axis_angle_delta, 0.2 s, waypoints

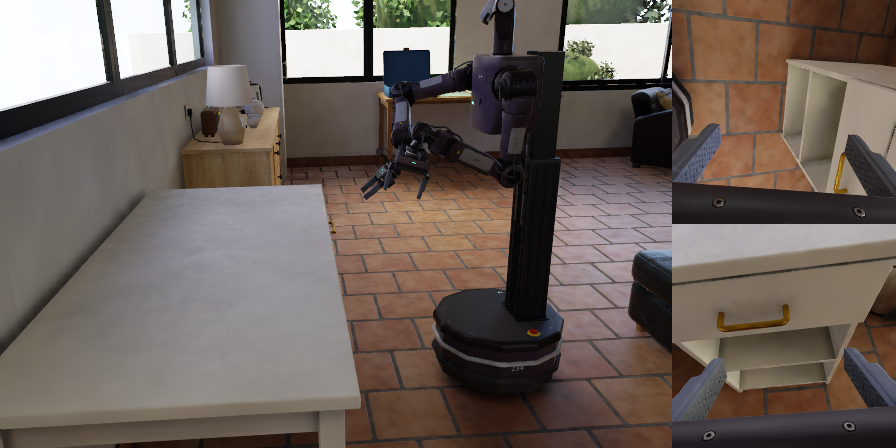R 547 -36 183, 76 -1 -65, -3 -100 -2, 104. L 455 234 257, 30 0 -96, 96 -2 30, 110. Base. Camera 830 2126 771, -7 -95 -31, -100 8 -2

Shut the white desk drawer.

right position: -1.7 -0.7 1.0; rotation: -0.49 0.87 0.01 0.5; gripper: 11.0
left position: 0.0 0.0 0.0
